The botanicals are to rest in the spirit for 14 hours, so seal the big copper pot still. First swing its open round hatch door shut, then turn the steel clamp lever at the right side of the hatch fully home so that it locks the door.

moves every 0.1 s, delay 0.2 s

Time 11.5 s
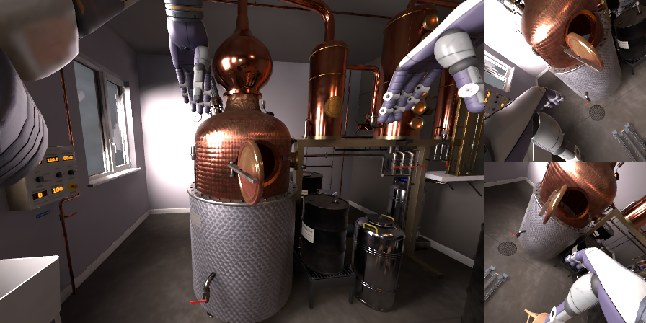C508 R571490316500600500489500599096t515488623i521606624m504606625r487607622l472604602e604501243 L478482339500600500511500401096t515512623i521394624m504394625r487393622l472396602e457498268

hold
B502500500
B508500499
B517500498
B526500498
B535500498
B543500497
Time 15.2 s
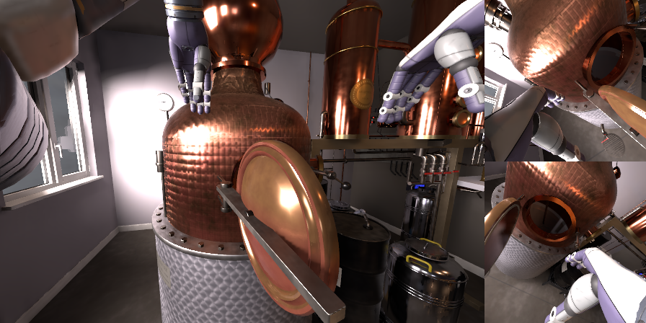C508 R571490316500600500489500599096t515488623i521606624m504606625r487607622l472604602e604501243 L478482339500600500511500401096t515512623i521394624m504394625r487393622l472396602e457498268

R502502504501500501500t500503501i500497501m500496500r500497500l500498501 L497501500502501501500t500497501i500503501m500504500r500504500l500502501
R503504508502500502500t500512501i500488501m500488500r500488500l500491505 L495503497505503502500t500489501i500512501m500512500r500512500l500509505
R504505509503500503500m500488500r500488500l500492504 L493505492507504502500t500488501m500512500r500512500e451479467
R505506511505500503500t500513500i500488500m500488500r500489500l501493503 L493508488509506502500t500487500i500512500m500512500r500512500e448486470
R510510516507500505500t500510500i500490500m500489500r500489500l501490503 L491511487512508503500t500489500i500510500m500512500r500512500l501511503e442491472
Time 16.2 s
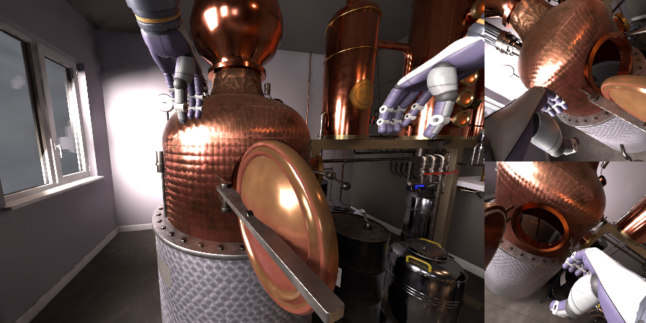C508 R577497328489598515491484598063t515509625i521587626m504588625r488588622l473588610e613509244 L472490333494596526492525404052t515486624i521419626m504419625r488419622l473418609e423491250

R518519527511501508500t500491500i500503500 L498526493514515506500t500491500i500513500m500512500r500512500l500513500e454526509
R520520527511501508500i500506500 L501526494514515506500t500490500i500512500m500512500r500511500l500512500e458529513
R520521528510502508500t500491500m500501500 L502526495513515506500t500489500i500506500m500505500r500505500l500505500e462530515
R519521528511502508500 L504526497513515506500t500499500r500504500l500504500
R519521527511502508500 L504526499513515505500t501491497i500507498m500503499
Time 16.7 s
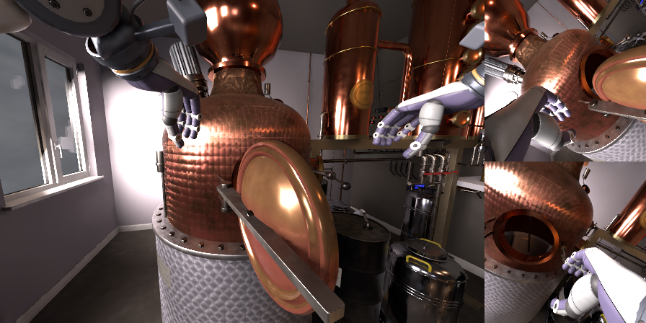C508 R586506342476592532495466594060t515510625i521585625m504585625r488586622l472588609e624522246 L471501331494586551467546418020t515472625i521438626m504438626r488437622l472435609e399502252

R519522526511502508500 L506526500513516505500t500497500i500502500m500502500
R519521526510502508500 L508525500512517505500t501490498i500505499m500503499
R519522527510502508500 L509524501512517505500t501485495i499507497m500503498
R519522528511503508500 L510522503512517505500t499501500i500498500m500501500
R519523528511503508500 L511521504512517504500t499506502m500499501e486519504
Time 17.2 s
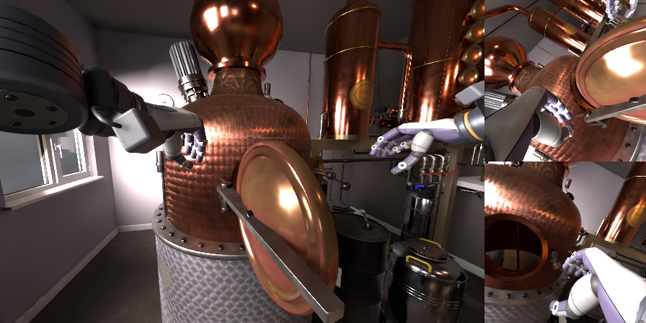C508 R595515356466581548504450587062t515508625i521585625m504586625r488586622l472588609e632537249 L475513331503573569443558441006t516463623i521443625m504441625r488440622l472438609e385514255

R519523527511503508500 L513520505511517504500e489517504
R518523527510503507500 L514519506511518503500e491517507
R517523527510503507500 L515518506511518503500
R516522528510503507500 L515515507511518503500
R515523529511504507500 L516514508511518502500
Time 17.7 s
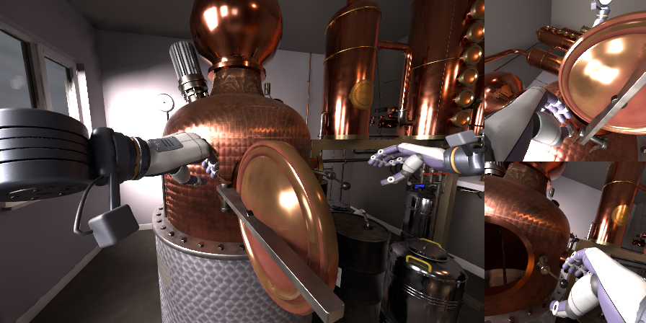C508 R603526369459566563515437576062t515508625i521585625m504586625r488586622l472588609e636551251 L481522333520559579427562472010t515465624i521440625m504440625r488440622l472438609e379523258

R515523529511504507500 L517511509510518501500
R514523529511504507500 L517510509509518501500e504502509
R512521527510504506500 L516507507508516501500e507493504
R509518524508503505500 L512504505507512501500e508491502
R506514520507502504500 L509502504505509500500
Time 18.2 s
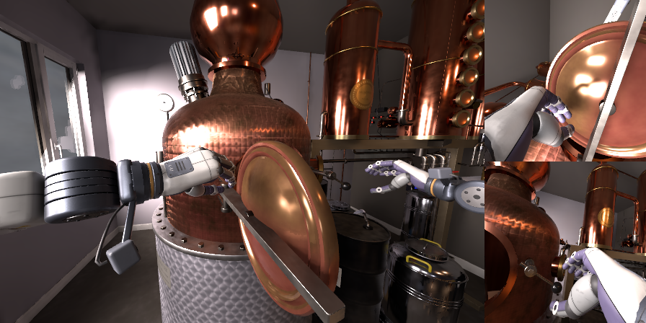C508 R610536383456549575527427563062t515508625i521585625m504586625r488586622l472588609e636556254 L490527337542546578421562506010t515466624i521440625m504440625r488440622l472438609e378530264

R504513520507502504500e498507516 L508502504504508500500
R503513521507503504500e496509518 L508502505504508500500e506497507
R503514523507503504500e495506519 L509502505504508500500e506501510
R501513521506503504500 L511501506504507499500
R499510516504502503500 L514501506503505500500
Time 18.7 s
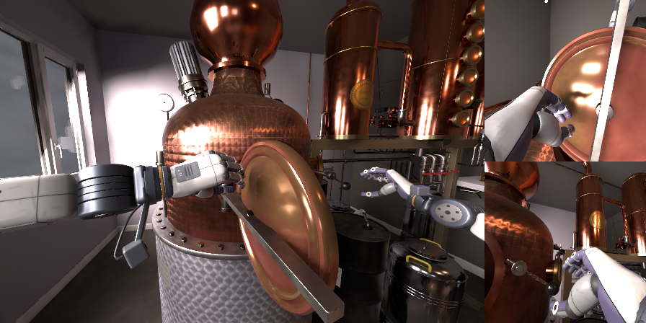C508 R613543395457535583535422551062t515508625i521585625m504586625r488586622l472588609e634558263 L496528339554539574424560525010t515466624i521440625m504440625r488440622l472438609e382526267

R498505509503501501500 L524500509502499500500
R500502503 L533500514501494500500
L542501521500490500500e529528550
L547502530500488500500i501491504e538525550
R505504503499500501500 L547502537500487500500i501490504
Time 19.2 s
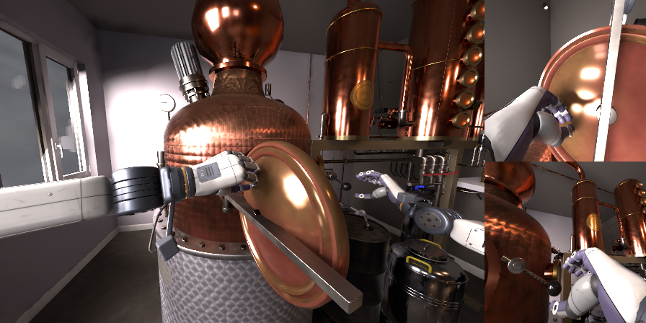C508 R613545400458530586538420547062t515508625i521585625m504586625r488586622l472588609e634557268 L506528344554536576424559526006t515466624i521448622m504442625r488440622l472438609e388530277

R504503502 L543503541500487500500i501488504m500497501
L536502543500487500500i501487504m500498501
L529501544500487500500i501488503m500499500
L523500547500486500500i500490502
L517501548500487500500m500501500
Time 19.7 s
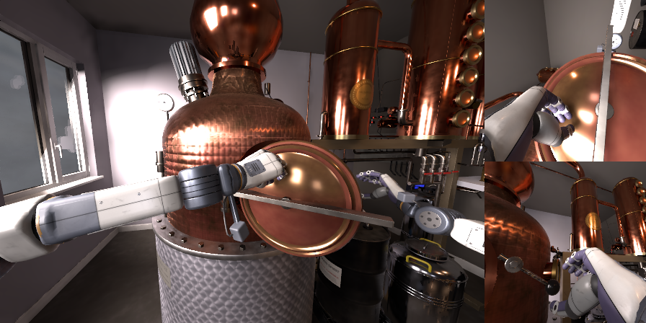C508 R613545399458531585538421547062t515508625i521585625m504586625r488586622l472588609e633557267 L523528361537537585420559509010t515466624i521441626m504440626r488440622l472438609e406538296

L511502548500488500500i500494501
L506502546500489500500i500497501
L502503540500490500500i500502500
L499503533500492500500i500506499m500497502
L498502525500494500500i500507498
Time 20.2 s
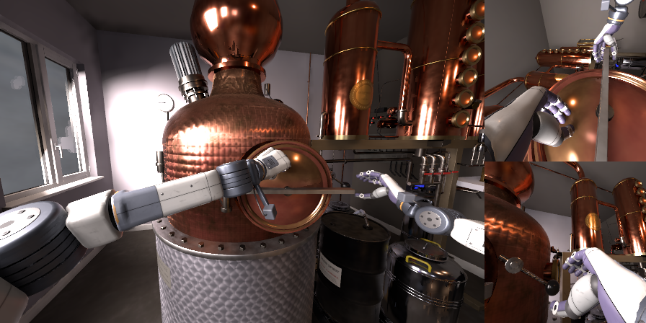C508 R613545400458531585538421547062t515508625i521585625m504586625r488586622l472588609e633557267 L529527382519537591420559493013t515466624i521433627m504443624r488441621l472438609e424539303

L498501519500495500500m500497501
L498500513
L498500510500498500500
L497500508
L497500509m500501499r500498501
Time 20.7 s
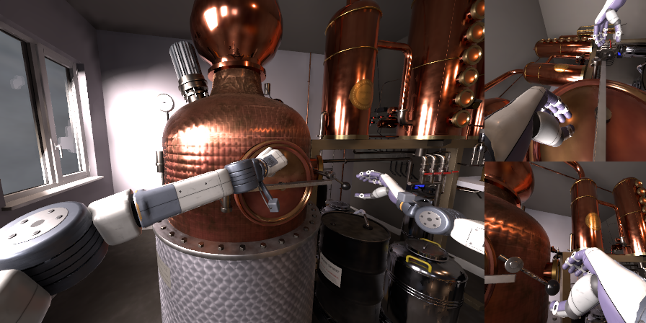C508 R613545399458531585538421547062t515508625i521585625m504586625r488586622l472588609e633557267 L528528392512537592420559487011t515466624i521440625m504439626r488441621l472438609e431540305

L497501509
L497501509
L497501509r499498501
Lt498500500
hold
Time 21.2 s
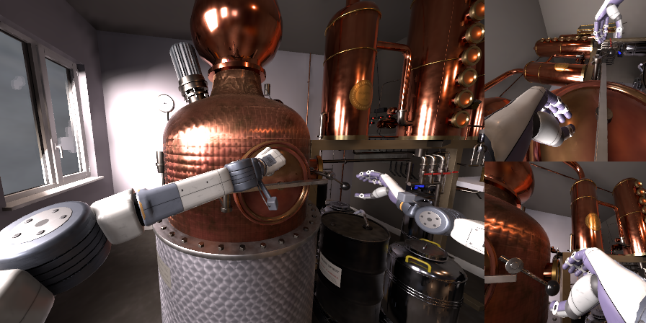C508 R613545400458530585538421547062t515508625i521585625m504586625r488586622l472588609e633557268 L527528394511536593420559486011t516466624i521440625m504440625r488441621l472438609e433540306

Lt497500500r499497501
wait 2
Lt497501500
R499503506 Lr500497501
R499504507 Lt496501500
R499504507
Lr500497502
Lt496502500
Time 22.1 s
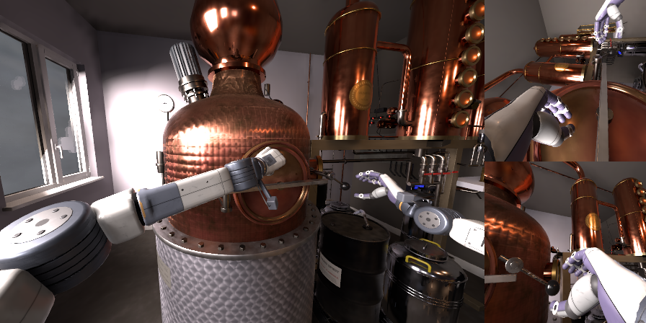C508 R612545400458530585538421547062t515508625i521585625m504586625r488586622l472588609e632557268 L527527394511536593420559487010t516465624i521440625m504440625r487440621l472438609e433540305

hold
Lt496502500r499496502
R498503509500500499500t500505500i500495500m500495500r500495500l500496500 Lt496502501
R494506522500500498500e489484518 Lt497503501i500499500m500499500r499496502
R488510533501500497500i500495500m500495500r500495500e481476530 Lt500497500i500502500m500501500r500498501
R485511537t500504500i500495500m500495500r500495500l500497500e478478533 Lt501493498i500504499m500502500r500499500
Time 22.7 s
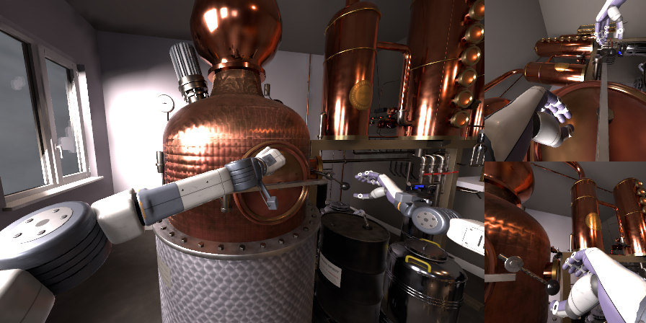C508 R612546402458530586538420547058t515510625i521583625m504583625r488584622l472585610e632556269 L527527394511536593420559487010t514465624i521440625m504440625r487440622l472438609e433540306

R486512533t500504500i500495500m500495500r500495500l500496500 Lt501494498
R490510525t500504500i500495500m500495500r500495500 Lt501498499i500501500
R493507517t500504500i500495500m500495500r500495500l500497500 Lt500506501i500497501m500499500r500500501
R496504511t500504500i500495500m500495500r500495500l500497500 Lm500498501
R497503507t500504500i500495500m500495500r500495500l500497500 Lr499499501
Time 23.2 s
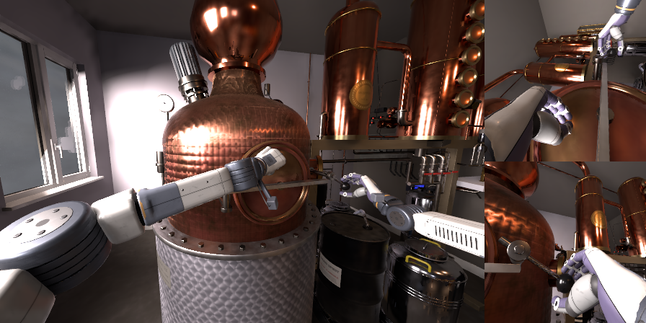C508 R607550415459531586536419546044t515516625i521576625m504576625r488576622l472580610e623549282 L527527394511536593420559487002t515460623i521443625m504442625r488440621l472438609e433540305

Rt500504500i500495500m500495500r500495500l500497500 L496504507t500503501
R500501503500500499500t500504500i500495500m500495500r500495500l500497500 Lt500503501
R501498503501500496500t500505500i500495500m500495500r500495500l500496500 Lr499499501
R503494504502500491500t500505500i500495500m500495500r500495500l500496500 Lt500504502
R504489505504500485500t500505500i500495500m500495500r500495500l500496500
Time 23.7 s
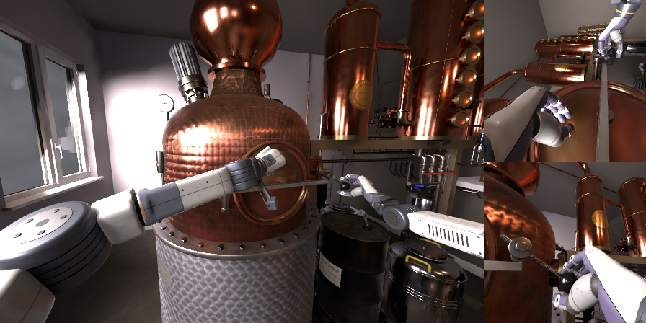C508 R606550416459531586535419546031t515522625i521568625m504568625r488568622l472576610e622548285 L527527394511536593420559487008t515464624i521441625m504440626r487440621l472438609e433540305

R505486506506500481500t499501500i500495500m500495500r500495500l500495500
R506482505507500480500t499503499i500495500m500495500r500495500l500495500 Lt500505501r500500501
R505481505507500479500i500495500m500495500r500495500l500494500 Lt499506501
R504480504507500479500i500495500m500495500r500495500l500494500 Lt499507501
R502480504507500479500t498505499i500494500m500495500r500494500l501494500
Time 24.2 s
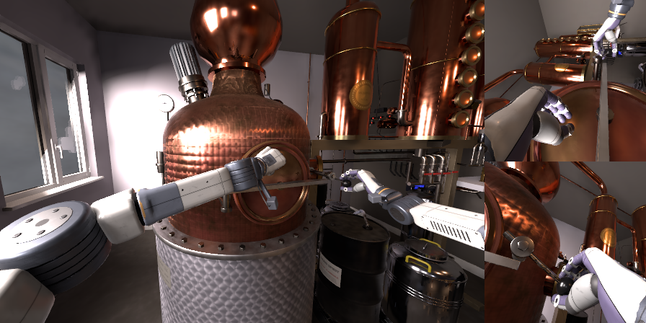C508 R609544417468534588512409539027t516518625i521560626m504560625r488561622l472568610e620546286 L527527394511536593420559487008t515464624i521441625m504440626r487440622l472438609e433540305

R501479503508500479500i500494500m500495500r500494500l501494500 Lr500499501
R499479502508500479500i500494500m500495500r500494500l500494500 Lt499507501
R498479502507500479500t498507499i500498499m500500499r500494500l500491500
R496479501507500479500t499514498i500497498m500500499l500491500
R495478500507500478500t499523495i499493496m500498498 Lr500498501
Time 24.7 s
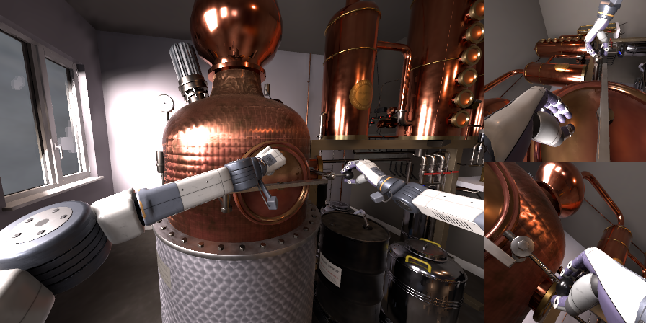C508 R610535418479532592480406528022t517516625i521553626m504553625r488552622l472559610e617541288 L527527394511536593420559487010t516465624i521441625m504440626r488441622l472438609e433540305

R493480500507500479500t500528493i499491496m500496498 Lt498506502
R491480500507500479500t500525494i499489495
R490482499507500479500t501522495i499488495m500496498
R489482498507500479500i499487495 Lr500498501
R488484498506500479500 Lt498507501
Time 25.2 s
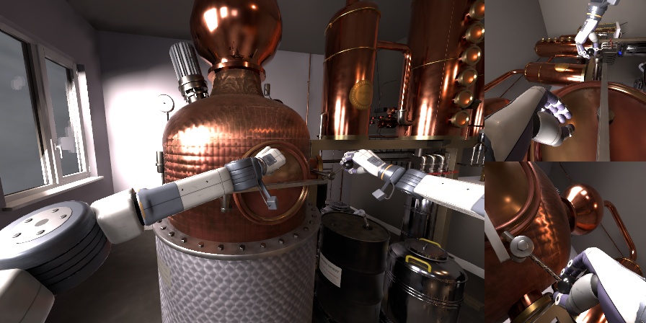C508 R607525417491525596445418516015t516523624i521553625m504553624r488549622l472551610e613535289 L527527394511536593420559487009t516465624i521441625m504440626r488440622l472438609e432540305

R487485498506500479500 Lt498508501r500498501
R486486498506500479500
R485487497507500479500
R483488497507500479500
R482489496506500479500 Lr499497501
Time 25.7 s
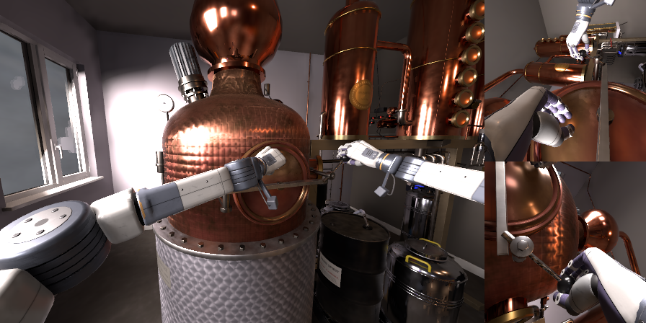C508 R602519415498517598422438509016t516522624i521554625m504552624r488549622l472551610e611531288 L527527394511536593420559487010t515466624i521441625m504440626r488440622l472438609e432540305

R481490496506500479500 Lt497508502
R481492496506500479500
R481493496506500482500
R480494496503500489500
R480495496 Lr500499500
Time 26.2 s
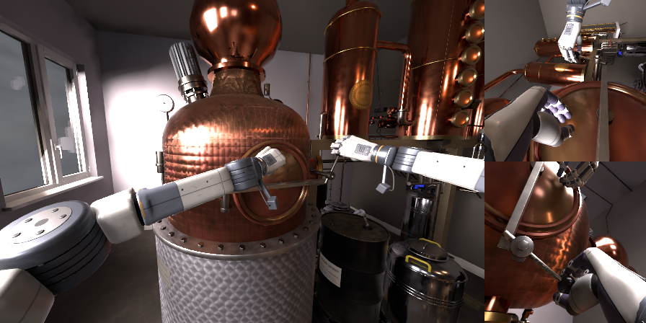C508 R595513413502506600405468504016t516522624i521554625m504552624r488549622l472551610e609525285 L527527394511536593420559487010t515466624i521441625m504440626r487439622l472438609e432540305

R480495496
R478495495 Lt499508501r500501499
R476494494t502525494i500490496m501498499 Lt500506501r500502499
R475493494
R477494494 L490504508500500499500t502504501
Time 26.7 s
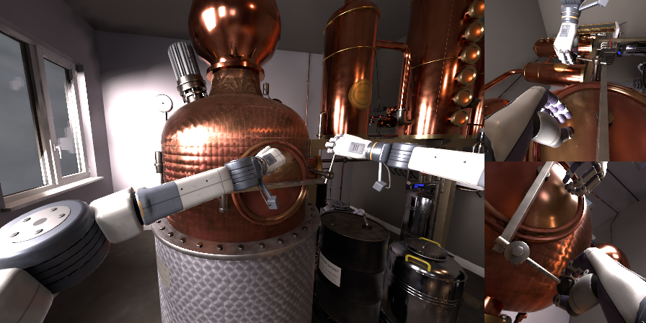C508 R589512411504504600404474504018t514518625i521551625m504551624r488549622l472551610e607522282 L527527393511536593420559486013t512469625i521441625m504440626r487439622l472438609e431539304

Lt503503501
Lt504502501
Lt504501501
R480496495t502526495i499494497 L490504508t505505501i500496500m500496500r500496500l500496500
R484497497t501511499i499498499m500499500 L490504505t505519500i500484500m500486499r501486500l499485500
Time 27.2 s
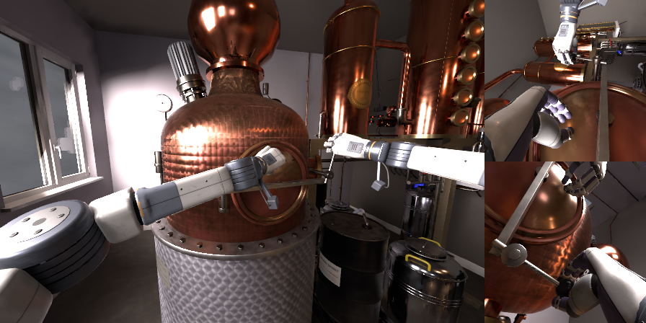C508 R588512410503504600404474504020t514515625i522549624m505551624r488549622l472551610e607522282 L527527393510536593420559486013t512469625i521441625m504440626r487440621l472438609e430539304

R489499499t501500500i500501500m500501500r500501500l500501500 L491504501t505535499i500477501m500473500r500473500l498475501
R494500500t500498499i500504500m500503500r500503500l500503500 L491504492t505552495i500465500m500468500r501472501l499469497
R499502502t500498499i501506500m500506500r500505500l500505500 L491502483t503554490i500468499m500467500r500467500l500477495
R503503503t500496499i501522501m500516501r500526502l500520500 L495500471t501530492i500478498l502484493
R507504502t501488499i500528502m500528502r500534500l501526501 L500499462t499501500i500490498m500488499
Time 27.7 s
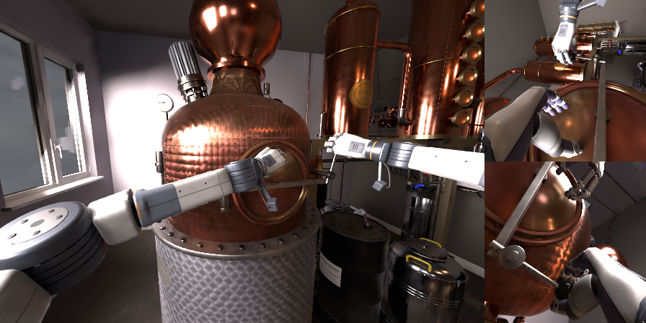C508 R589511410502503600403474503030t514508624i522552624m505553623r488551622l473554610e609522282 L526528390510537593421559486095t519515622i521404626m504406626r488407623l471405607e430540304

R507504501t501479499i500540502m500534503r500539499l499536498 L501500457t499490504r500496499l501494497
R505503499t501481498i499537499m500536502r501529499l499531495 L501500456t497488505
R502502495t500490499i499526498m499525501r500520499l500523492 L499500459
R501501488t500498500m499517499r500511499l501513494 L499499462
R504500476r500508499 L499499467
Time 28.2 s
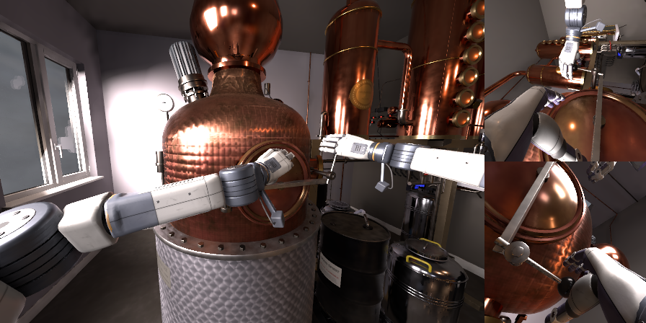C508 R591512411502504600404474503095t515487623i522599626m505595627r488596623l471595607e609523282 L526528373511536593421559486096t517515622i521395624m504394625r487393622l472397603e423539303

R507499463 L500500473
R509498452t500501500m500501499r500503500 L501500481
R509499447 L501500488
R508499450 L500499494
R506500457
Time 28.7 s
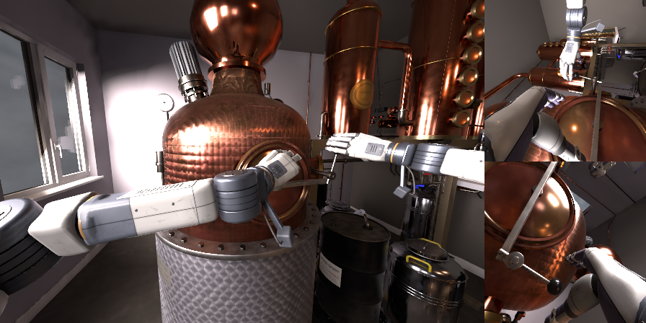C508 R594512392503504600404474504096t515488623i521606624m504606625r488607622l472604603e620523264 L526528359511536593421559486096t516512623i521394624m504394625r487393621l472397603e419537301

R504500469
R503500480
R502500491
hold
hold
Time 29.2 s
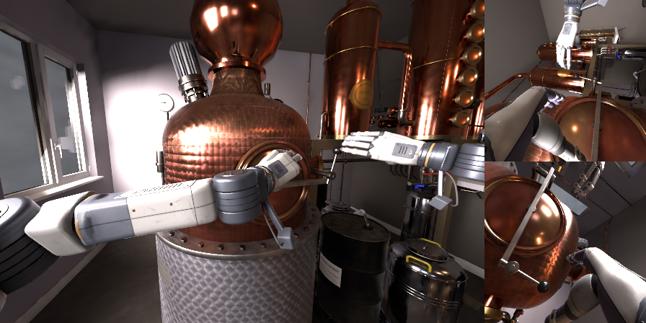C508 R596512378502504600404474503096t515488623i521606624m504606625r488607622l472604603e626525250 L526528359511536593421559486096t516512623i521394624m504394625r487393621l472397603e419536300

hold
hold
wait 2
R500499498
R500498497
R500498496
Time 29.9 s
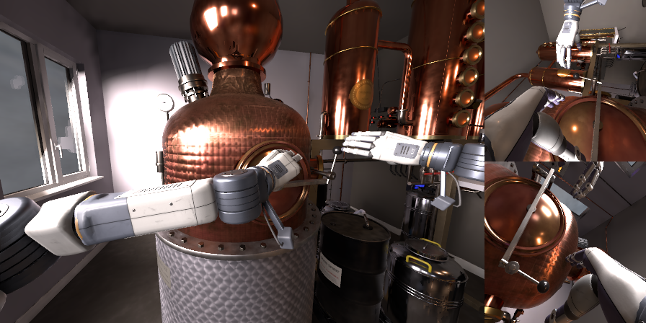C508 R596512378502504600404474503096t515488623i521606624m504606625r488607622l472604603e626525249 L526528359511536593421559486096t516512623i521394624m504394625r487393621l472397603e419536300

hold
hold
hold
hold
hold
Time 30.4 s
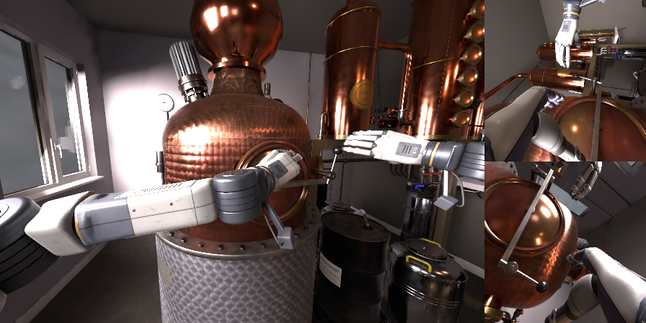C508 R596511377502504600404474503096t515488623i521606624m504606625r488607622l472604603e626525248 L526528359511536593421559486096t516512623i521394624m504394625r487393621l472397603e419536300

hold
hold
hold
hold
hold
